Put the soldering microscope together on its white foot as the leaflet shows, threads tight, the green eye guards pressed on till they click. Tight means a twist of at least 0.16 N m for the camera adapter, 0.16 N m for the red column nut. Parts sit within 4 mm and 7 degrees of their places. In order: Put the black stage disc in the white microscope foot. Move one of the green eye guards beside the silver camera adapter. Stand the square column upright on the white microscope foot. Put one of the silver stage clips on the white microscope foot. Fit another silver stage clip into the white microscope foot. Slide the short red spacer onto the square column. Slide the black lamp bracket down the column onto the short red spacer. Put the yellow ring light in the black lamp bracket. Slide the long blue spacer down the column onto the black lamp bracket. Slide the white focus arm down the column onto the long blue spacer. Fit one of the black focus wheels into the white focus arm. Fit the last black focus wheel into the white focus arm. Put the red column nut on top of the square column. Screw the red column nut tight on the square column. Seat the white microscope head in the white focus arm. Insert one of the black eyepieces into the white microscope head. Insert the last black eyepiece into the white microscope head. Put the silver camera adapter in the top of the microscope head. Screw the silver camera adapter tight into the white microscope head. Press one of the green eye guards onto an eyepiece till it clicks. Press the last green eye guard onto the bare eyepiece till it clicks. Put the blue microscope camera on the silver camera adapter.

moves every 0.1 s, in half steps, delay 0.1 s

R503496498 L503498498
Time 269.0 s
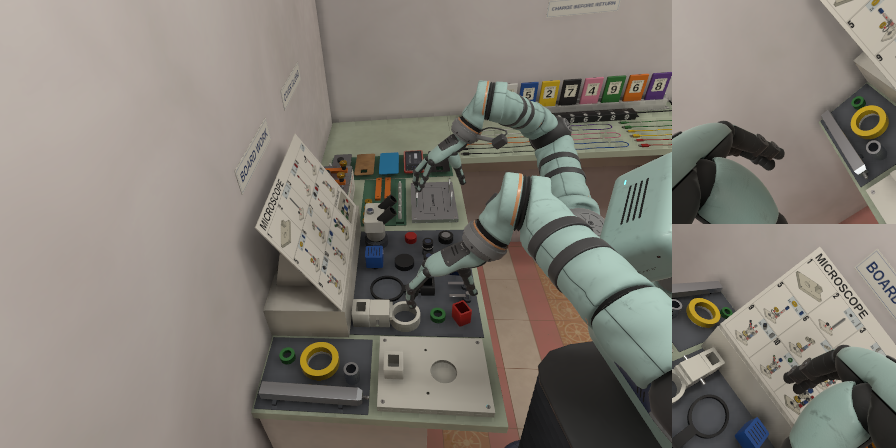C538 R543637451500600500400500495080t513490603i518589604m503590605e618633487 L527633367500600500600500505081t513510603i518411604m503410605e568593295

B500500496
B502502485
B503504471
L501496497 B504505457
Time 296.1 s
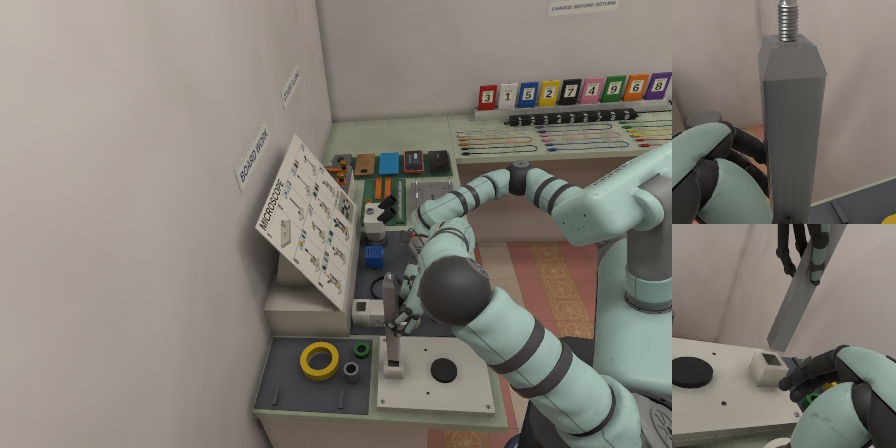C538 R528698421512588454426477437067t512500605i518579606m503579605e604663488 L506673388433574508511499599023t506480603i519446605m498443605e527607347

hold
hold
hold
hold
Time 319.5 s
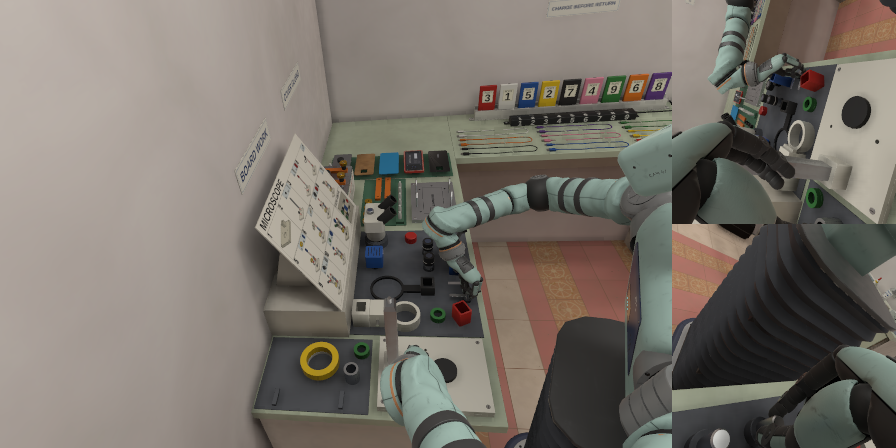C538 R560714436500600500553500415001t513530605i513549605m505537560e614669476 L508671353469593518457503410040t513487604i517434606m504434605e533606260

R502466499500502500500m500500497
R501438497500506500500i501491497
R499422494500518500500
R496418489500532500500m500500497
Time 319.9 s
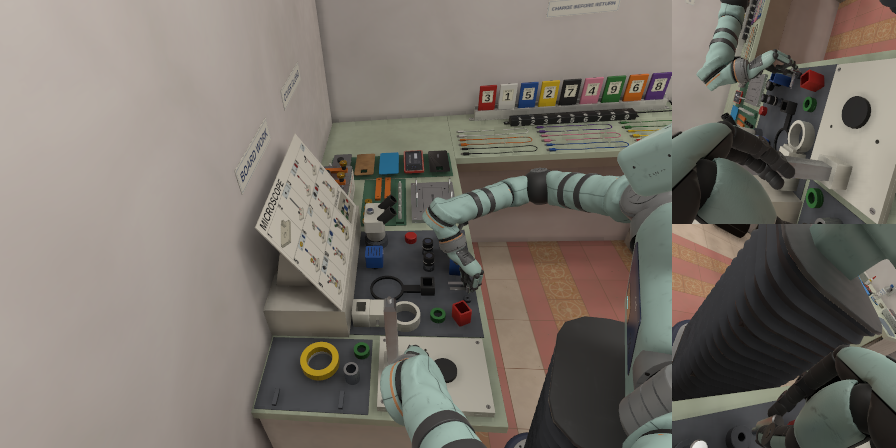C538 R560702436500600500547500412000t513530605i514549605m505537557e614662479 L508671353469593518457503410040t513487604i517434606m504434605e533606260

R495416487500536500500e506468515
R494418485499538498500 Le499494505
R493422484497538499500m500500498
R491426482498538501500
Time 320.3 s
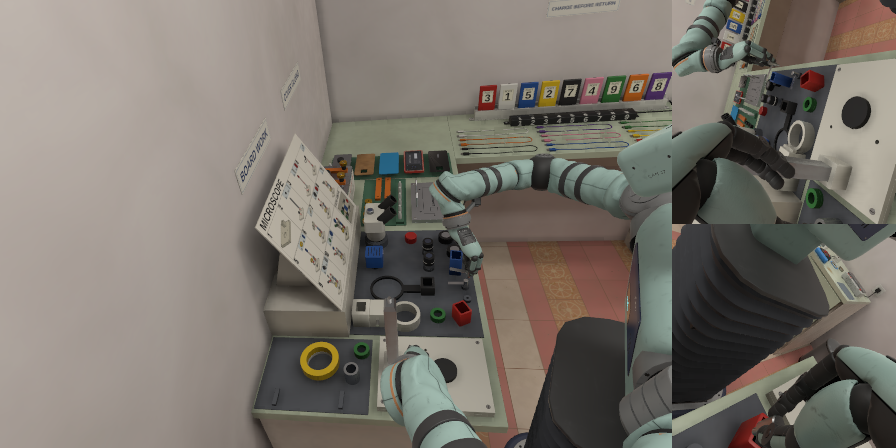C538 R558685433500600500520500402000t513530605i514549605m505537555e616654483 L508671353469593518457503410040t513487604i517434606m504434605e533605261

R488434477500538500500
R486444469500536500500m500501499
R482452462498536501500
R477460458498538501500
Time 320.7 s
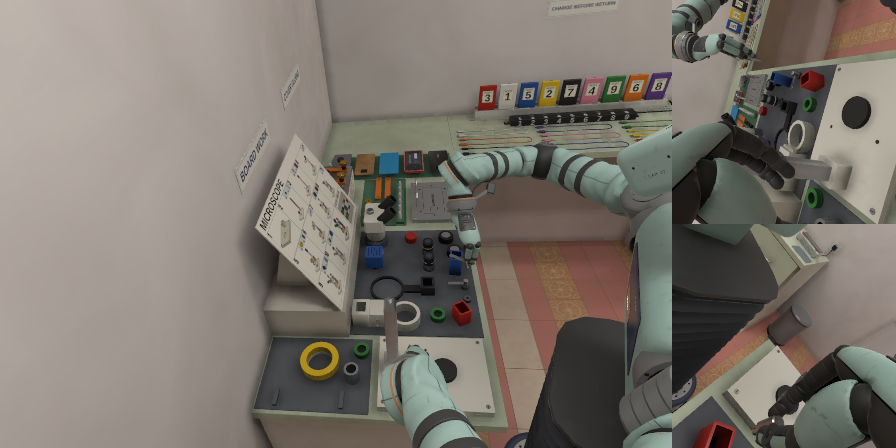C538 R554672426500600500491500400001t513530605i514549605m505538553e614648484 L508671353469593518457503410040t513487604i517434606m504434605e533605261

R473470451500538500500
R471478443500538500500
R467486436498538501500
R464492431498538501500
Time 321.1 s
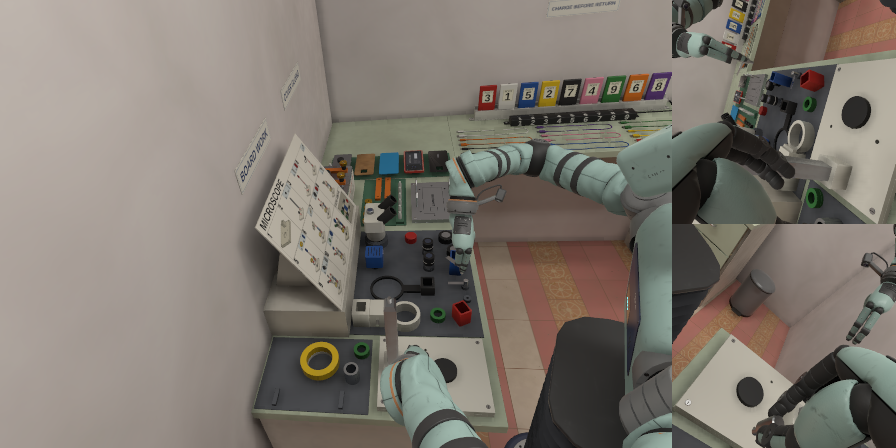C538 R547668414500600500463500407001t513530605i514549605m505538553e606645481 L508671353469593518457503410040t513487604i517434606m504434605e533605261

R464496431498538501500
R462498429499538503500
R462500429501536502500
R462500429500536500500e438492455
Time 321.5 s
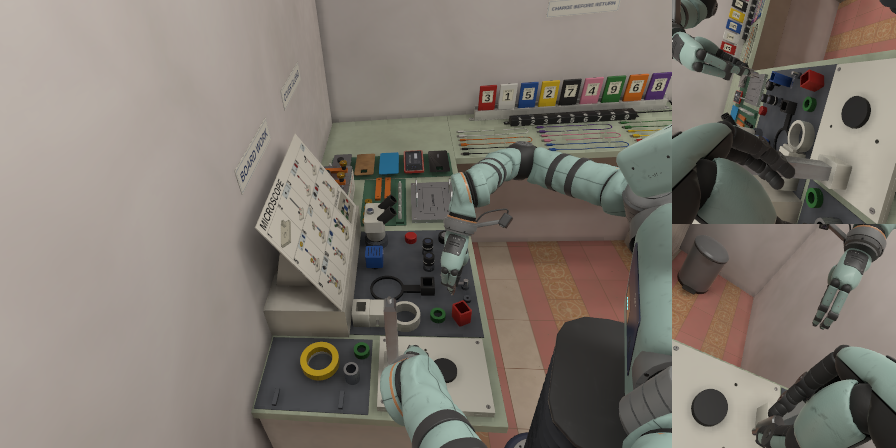C538 R538668399501600500438501421001t513530605i514549605m505538553e594641474 L508671353469593518457503410040t513487604i517434606m504434605e533605261

R465502433498538501500e441494451
R467508436499538503500e447492450
R471516443501538502500e451494450
R473526451501538502500
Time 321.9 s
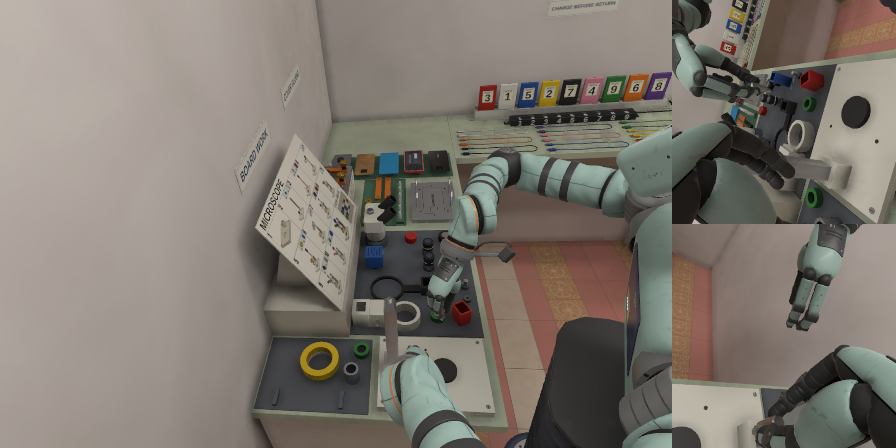C538 R530670384501600500418501442001t513530605i514549605m505538553e582639463 L508671353469593518457503410040t513487604i517434606m504434605e533605261

R477538458501538502500
R481546465501538502500
R485556471501538502500
R489566478501538502500
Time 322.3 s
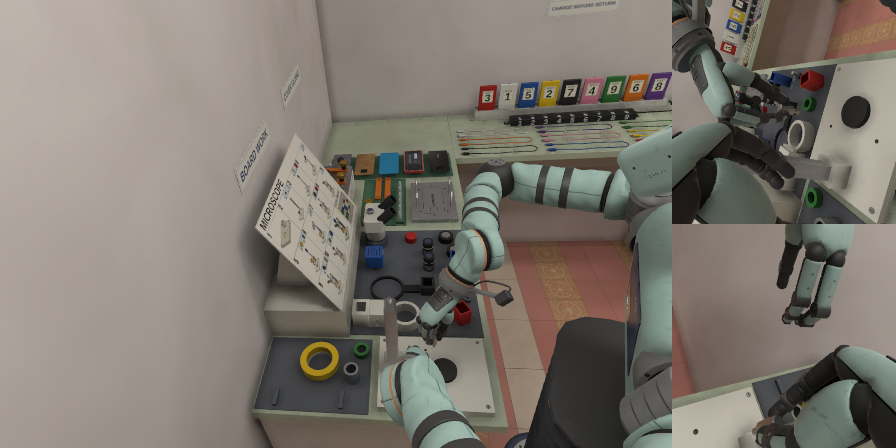C538 R525680376501600500405500468001t513530605i514549605m505538553e575641453 L508671353469593518457503410040t513487604i517434606m504434605e533605261

R494572482500538500500
R495574484500538500500
R495574487501536502500
R496570489501532502500
